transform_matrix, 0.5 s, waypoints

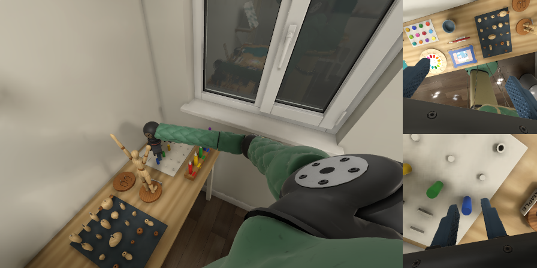R 779 -227 865, -1 -1 -100, -95 32 0, 33. L 563 311 1550, 0 0 -100, 0 -100 0, 110. Base. Head -37 43. Camera 129 -47 1652, 58 -43 -69, -60 -80 1
right matrix: -0.318 -0.948 -0.006 0.779 -0.948 0.318 -0.005 -0.227 0.007 0.004 -1.000 0.865; gripper: 0.033
left matrix: 1.000 0.000 -0.002 0.563 0.000 -1.000 0.000 0.311 -0.002 0.000 -1.000 1.550; gripper: 0.110
base: 0.000 0.000 0.000
head: -0.640 0.759

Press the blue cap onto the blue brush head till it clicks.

right matrix: -0.293 -0.956 -0.002 0.792 -0.956 0.293 0.000 -0.213 0.000 0.002 -1.000 0.859
left matrix: 1.000 0.000 -0.002 0.562 0.000 -1.000 -0.001 0.310 -0.002 0.001 -1.000 1.551
